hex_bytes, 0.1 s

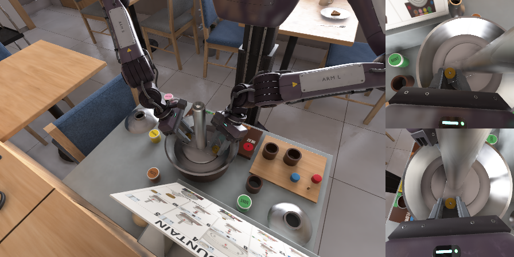R -65 586 430, 49 86 -13, -24 -1 -97, 32. L 36 588 370, -41 87 -28, -58 -1 81, 33. Base. Camera 1455, -6 79 62, 100 8 0

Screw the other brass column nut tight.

7F580A7FD81D7FD7C9DF27FF80280082780C7CFE02804801801
